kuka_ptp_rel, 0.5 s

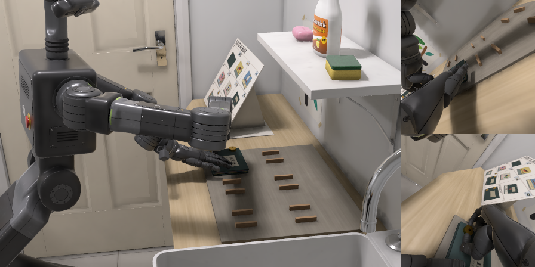R joints 90 43 -98 103 87 -43 -8, 482 -79 804, 0 0 -100, 39 92 0, 9, tips 17 30 106, 18 63 108, 6 44 69, -10 41 61, -21 40 55. L joints 65 -7 -94 100 9 -97 89, 382 -179 769, 21 -5 -98, -95 20 -22, 30, tips 56 -104 74, 27 -144 97, 4 -154 102, -18 -145 97, -40 -123 85. Torso joints 216. Base. Camera -217 -1505 1560, 38 83 -40, 90 -43 -3

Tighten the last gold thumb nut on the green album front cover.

R: PTP_REL {A1 -3.00, A2 -2.59, A3 1.95, A4 11.52, A5 -38.34, A6 -20.59, A7 65.45}
R: GRIP(0.0)
R: SET_middle({middle_x 0.0, middle_y 0.1, middle_z -4.4})
R: SET_ring({ring_x 0.2, ring_y 0.8, ring_z -4.1})
R: SET_little({little_x -1.1, little_y 1.3, little_z -2.7})
L: PTP_REL {A1 0.05, A2 -0.02, A3 0.03, A4 0.07, A5 0.02, A6 -0.09, A7 -0.01}
L: GRIP(14.5)
